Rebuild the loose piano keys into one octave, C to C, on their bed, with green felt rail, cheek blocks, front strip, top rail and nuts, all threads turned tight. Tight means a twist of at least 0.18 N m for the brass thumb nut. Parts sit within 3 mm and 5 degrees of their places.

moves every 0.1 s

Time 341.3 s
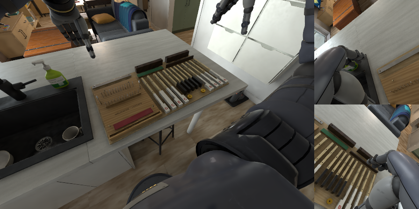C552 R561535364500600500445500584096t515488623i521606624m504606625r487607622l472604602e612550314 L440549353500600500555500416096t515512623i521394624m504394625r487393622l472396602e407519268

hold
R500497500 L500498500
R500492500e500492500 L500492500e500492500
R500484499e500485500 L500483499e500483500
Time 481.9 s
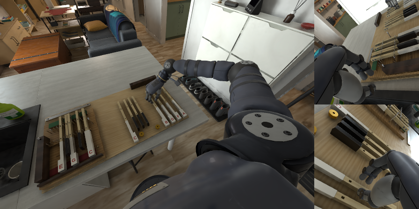C552 R496634364497600498412496452014t515532624i524562626m506561625r490540566l479540559e581567339 L344591269517596524444529422014t515468624i523439625m506439625r490460566l479461559e371556183

R500507499501500500500
R500509499
R500508500
R500506500
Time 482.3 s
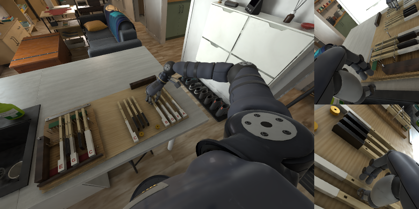C552 R496638364497600499412497452014t515532624i524562626m506561625r490540566l479540559e580568339 L344591269517596524444529422014t515468624i523439625m506439625r490460566l479461559e371556183

R500505500
hold
hold
Rt500504500i500495500m500496500
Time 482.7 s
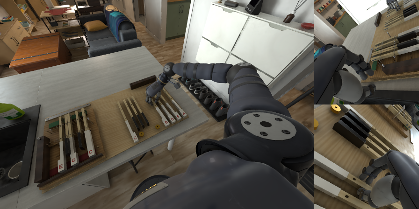C552 R496639364497600499412497452014t515532624i524562626m506561625r490540566l479540559e580569339 L344591269517596524444529422014t515468624i523439625m506439625r490460566l479461559e371556183

Rt500505500
Rt500505500i500494500m500495500
Rt500502499i500498499m500499499
Rt501507497i499496498m500497498r500500499
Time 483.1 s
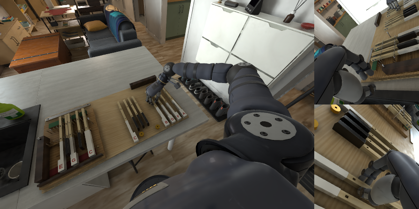C552 R496639364497600499412497452008t515534625i524558626m507558626r490540566l479540559e580569339 L344591269517596524444529422014t515468624i523439625m506439625r490460566l479461559e371556183

Rt501513495i498494497m499495497r500500497l500500497
Rt502516495i498493498m499494498
Rr500500497l501500497
Rt502514496r500500497l501501498
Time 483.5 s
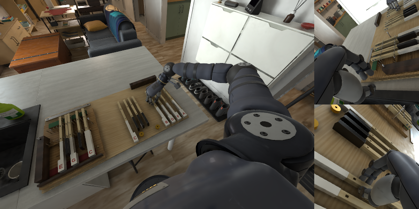C552 R496639364497600499412497452007t515536624i523558626m506558625r490540563l479540556e580569339 L344591269517596524444529422014t515468624i523439625m506439625r490460566l479461559e371556183

Rm500493497l501501498
Rr500500497l500500498
hold
R500496500i499493497r500501497l500500498
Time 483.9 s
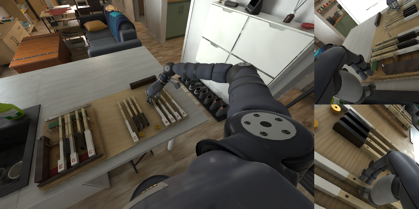C552 R496639364497600499412497452007t515536624i523557626m506558625r490540560l479540554e580569339 L344591269517596524444529422014t515468624i523439625m506439625r490460566l479461559e371556183

R498491499
R492485496
R483482491r500501498l500501499
R469481484
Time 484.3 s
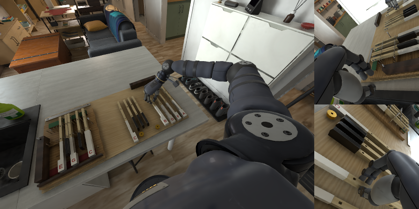C552 R492634362497600499412497452007t515536624i524557625m506558625r490541557l479541552e579568339 L344591269517596524444529422014t515468624i523439625m506439625r490460566l479461559e371556183

R458482479e477495511
R449484475r499501499l500501499e469496513
R445486473e462498513
R443487471e459500511
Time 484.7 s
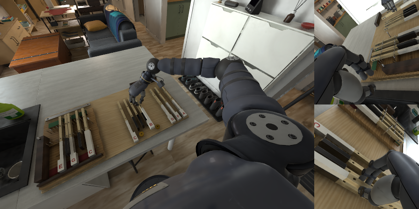C552 R472627352497600499412497452007t515536624i524557625m506558625r490542556l478542551e567566344 L344591269517596524444529422014t515468624i523439625m506439625r490460566l479461559e371556183

R443487472e456499509
R444488472e453497507
R444487472e449494505
R443487471
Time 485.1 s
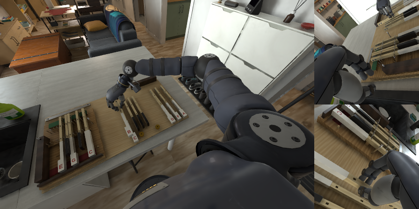C552 R448622340497600498412497452007t515536624i524557625m506558625r490542556l478542551e546565348 L344591269517596524444529422014t515468624i523439625m506439625r490460566l479461559e371556183

R443487472
R443487472
R444488472500501501500e447492490
R448490473
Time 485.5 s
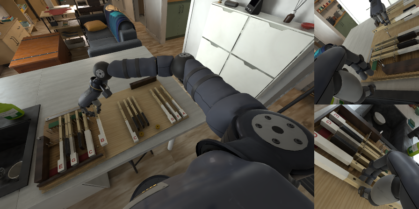C552 R423616328497600498412497452007t515536624i524557625m506558625r490542556l478542551e523563345 L344591269517596524444529422014t515468624i523439625m506439625r490460566l479461559e371556183

R453493476
R463501481
R475509488
R488515494
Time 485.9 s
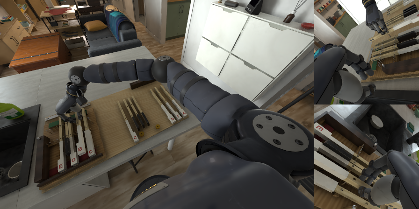C552 R407616320497600498412497453007t515536624i524557625m506558625r490542556l478542551e507563339 L344591269517596524444529422014t515468624i523439625m506439625r490460566l479461559e371556183

R496517498
R500514501
R501509501
R501504500
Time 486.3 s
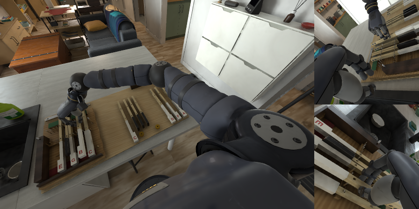C552 R405622320497600498412496453007t515536624i524557625m506558625r490542556l478542551e505567337 L344591269517596524444529422014t515468624i523439625m506439625r490460566l479461559e371556183

R500501500
R500500500
hold
hold
R500500500501501500500
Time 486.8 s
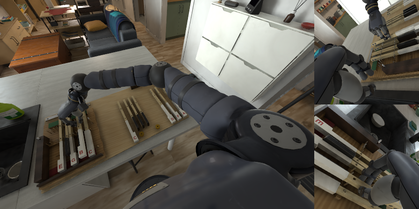C552 R405623320497600499412496453007t515536624i524557625m506558625r490542556l478542551e505567337 L344591269517596524444529422014t515468624i523439625m506439625r490460566l479461559e371556183

R500501500502501501500
R500503500
R500505501
R500506501e499500499
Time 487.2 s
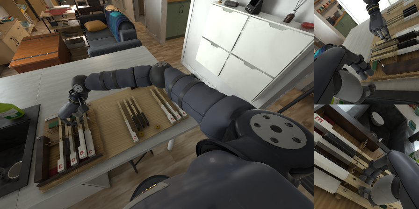C552 R405624320496600500412496453007t515536624i524557625m506558625r490542556l478542551e506567337 L344591269517596524444529422014t515468624i523439625m506439625r490460566l479461559e371556183

R500505500
R501504499
R501504499
hold
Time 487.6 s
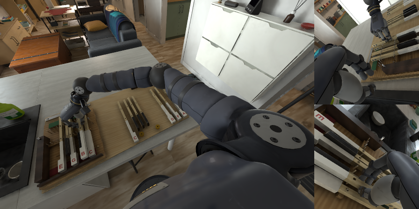C552 R405627320496600500412496453007t515536624i524557625m506558625r490542556l478542551e506568337 L344591269517596524444529422014t515468624i523439625m506439625r490460566l479461559e371556183

hold
hold
R500502500
R500505500
R500505500
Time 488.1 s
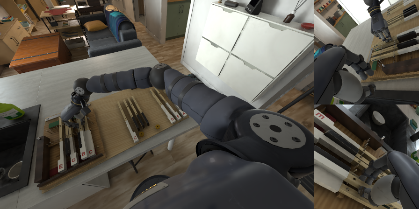C552 R405628320496600500412496453007t515536624i524557625m506558625r490542556l478542551e506569337 L344591269517596524444529422014t515468624i523439625m506439625r490460566l479461559e371556183

R500503500t501510496i499495498m499494497r500501500
Rt500503499i500498500m500498499
Rt500499500i500501500m500501500r500499500
Rt500498500i500502500m500502500r500499500
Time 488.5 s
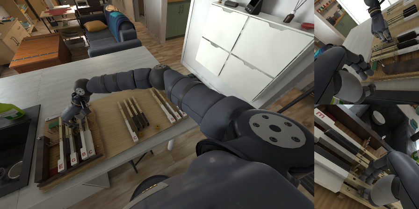C552 R405628320496600500412496453008t515535624i524558626m506559625r490542556l478542551e505569337 L344591269517596524444529422014t515468624i523439625m506439625r490460566l479461559e371556183

Rt500497500i500503500m500503500
Ri500502500
hold
Rt500498501
